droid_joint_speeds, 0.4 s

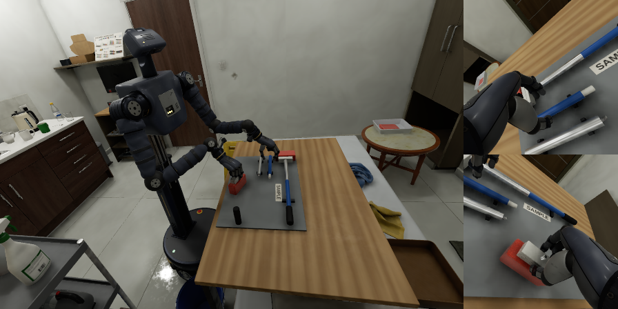R joints 12 14 -49 110 -14 -85 55, 443 -49 903, 4 -1 -100, 100 -8 4, 12, tips 18 27 124, 15 64 125, 6 45 63, -10 43 56, -22 42 51. L joints 20 10 -26 93 -5 -77 38, 571 146 913, 0 0 -100, -98 -20 0, 42, tips 15 -18 124, 24 -75 125, 6 -76 125, -10 -40 67, -21 -39 60. Torso joints 838. Base. Camera 839 -858 1583, -38 77 -51, 92 36 -14

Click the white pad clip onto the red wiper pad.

[0.00, 0.00, 0.00, -0.03, 0.00, 0.02, 0.00, 1.00, 0.006, 0.034, -0.035, 0.011, -0.030, -0.035, 0.000, 0.000, 0.000, 0.000, 0.000, 0.000, 0.000, 0.000, 0.000, 0.01, 0.00, 0.00, -0.02, 0.00, 0.01, 0.00, 0.56, 0.000, 0.000, 0.000, 0.000, 0.000, 0.000, 0.000, 0.000, 0.000, 0.000, 0.000, 0.000, 0.000, 0.000, 0.000, 0.000, 0.000, 0.000, 0.000]
